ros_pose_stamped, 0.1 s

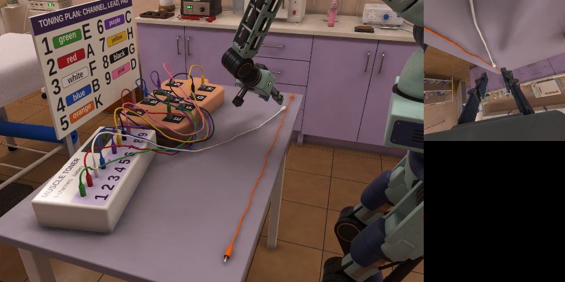R 448 -134 79, -15 -77 -62, 98 -19 0, 40. Base. Camera 133 965 549, 38 -78 -49, -90 -44 -1
pose: {position: {x: 0.4484, y: -0.1339, z: 0.0788}, orientation: {x: 0.694, y: 0.574, z: -0.335, w: 0.277}}
gripper: {position: 0.0397}
base: {forward: 0.0000, left: 0.0000, turn_left: 0.000}

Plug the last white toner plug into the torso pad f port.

pose: {position: {x: 0.4416, y: -0.1495, z: 0.0568}, orientation: {x: 0.674, y: 0.580, z: -0.345, w: 0.300}}
base: {forward: -0.0001, left: 0.0001, turn_left: 0.000}
